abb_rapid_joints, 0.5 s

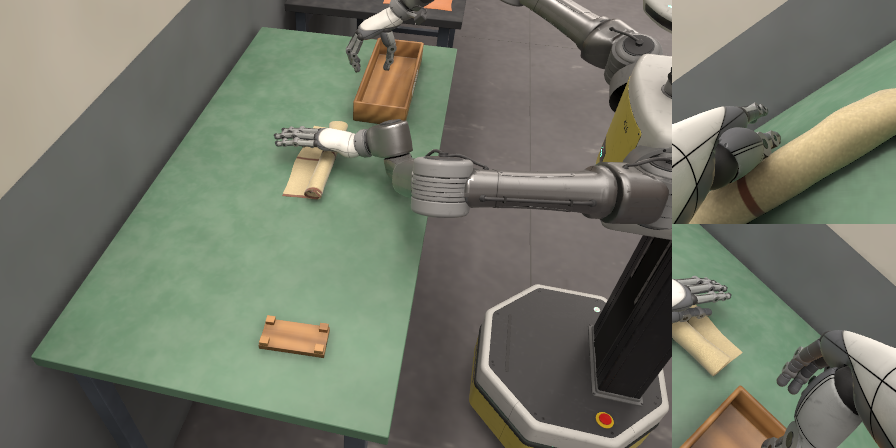R joints 84 63 -59 87 -102 73 -148, 701 -204 140, 0 0 -100, 98 21 0, 57, tips 13 14 134, 25 88 135, 7 88 135, -12 88 131. L joints 90 37 -107 95 15 -63 121, 790 19 -15, 48 -6 -87, -88 -4 -48, 46, tips 29 -98 108, 29 -155 105, 5 -165 110, -19 -156 106. Torso joints 591. Base. Camera 455 1094 894, 18 -68 -71, -97 -25 0
T_ROB_R: MoveAbsJ [83.7,63.3,-58.8,87.0,-101.7,72.9,-148.4], vmax, fine, tool0;
T_ROB_R: g_MoveTo 57.1;
T_ROB_R: Set_thumb [12.6,14.4,134.1];
T_ROB_R: Set_index [24.8,87.6,135.3];
T_ROB_R: Set_middle [6.7,87.8,135.3];
T_ROB_R: Set_ring [-11.8,88.2,131.3];
T_ROB_L: MoveAbsJ [90.0,36.9,-106.9,95.5,15.0,-62.9,121.3], vmax, fine, tool0;
T_ROB_L: g_MoveTo 45.9;
T_ROB_L: Set_thumb [28.7,-98.2,107.9];
T_ROB_L: Set_index [28.7,-155.3,104.5];
T_ROB_L: Set_middle [4.9,-165.3,109.9];
T_ROB_L: Set_ring [-18.8,-155.9,105.5];
Set_torso [590.9];
Set_base [0.0,0.0,0.0];

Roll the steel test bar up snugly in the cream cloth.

T_ROB_R: MoveAbsJ [83.6,63.4,-58.9,87.1,-101.8,72.8,-148.3], vmax, fine, tool0;
T_ROB_R: g_MoveTo 57.4;
T_ROB_R: Set_thumb [12.3,14.2,134.0];
T_ROB_R: Set_index [24.7,87.8,135.3];
T_ROB_R: Set_middle [6.7,88.0,135.3];
T_ROB_R: Set_ring [-11.7,88.4,131.3];
T_ROB_L: MoveAbsJ [84.1,40.5,-100.1,104.0,9.8,-66.0,135.6], vmax, fine, tool0;
T_ROB_L: g_MoveTo 40.3;
T_ROB_L: Set_thumb [30.0,-104.4,101.5];
T_ROB_L: Set_middle [4.9,-165.4,109.8];
T_ROB_L: Set_ring [-19.2,-155.9,105.5];
Set_torso [592.8];
